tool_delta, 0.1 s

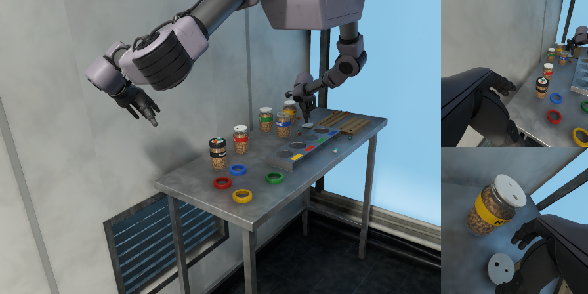R 374 635 1782, 14 99 -6, 20 3 98, 70, tips 15 4 124, 24 89 125, 5 89 125, -11 40 66, -27 38 59. L -226 366 1118, 49 87 7, 15 0 -99, 96, tips 15 12 123, 26 -105 124, 5 -106 125, -16 -106 122, -40 -102 103. Base. Camera 687, -3 39 92, 100 7 0

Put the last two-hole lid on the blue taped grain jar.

R500500503500500500499t500500500i500500500m500500500r500500500l500500500 L500500500t500500500
